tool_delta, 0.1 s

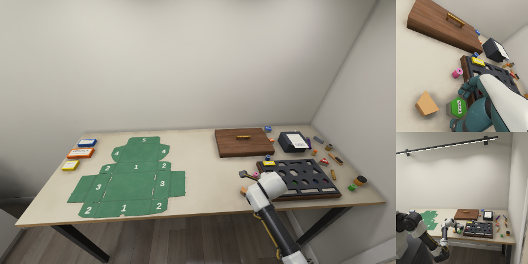R 282 673 402, 0 100 -1, 46 1 89, 51, tips 15 14 124, 24 80 126, 7 80 125, -10 40 66, -22 39 59. Base. Camera 706, 0 63 77, 100 0 0

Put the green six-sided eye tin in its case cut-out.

R500499503499501500501t500500500i500500500m500500500r500500500l500500500 B500500500
